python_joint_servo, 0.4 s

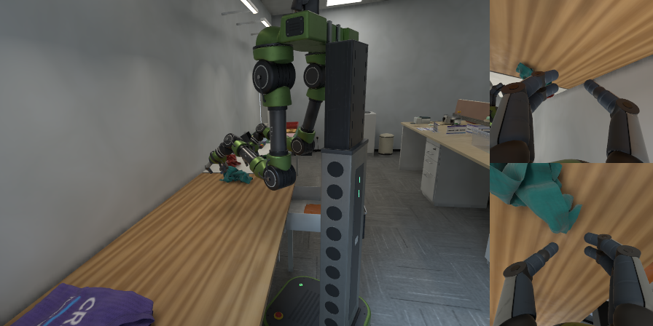R joints 17 12 93 40 -84 114, 579 -295 915, 9 3 -100, -63 -78 -8, 39, tips 0 -29 145, 12 27 147, -12 27 147. L joints -20 -8 120 -31 -67 -94, 537 89 982, 50 -36 -79, 61 79 3, 39, tips 0 28 145, 12 -27 146, -12 -27 146. Torso joints 699. Base. Camera -444 1118 1411, 58 -77 -27, -80 -59 -6
right.servo_j([0.304, 0.203, 1.626, 0.701, -1.464, 1.983])
right.gripper.move(0.039)
right.move_thumb(0.000, -0.029, 0.145)
right.move_index(0.012, 0.027, 0.147)
right.move_middle(-0.012, 0.027, 0.147)
left.servo_j([-0.342, -0.137, 2.091, -0.547, -1.170, -1.637])
left.gripper.move(0.039)
left.move_thumb(0.000, 0.028, 0.145)
left.move_index(0.012, -0.027, 0.146)
left.move_middle(-0.012, -0.027, 0.146)
torso.move(0.699)
base.move(0.000, 0.000, 0.000)

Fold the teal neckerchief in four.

right.servo_j([0.212, 0.171, 1.600, 0.532, -1.240, 2.301])
left.move_thumb(0.000, 0.029, 0.145)
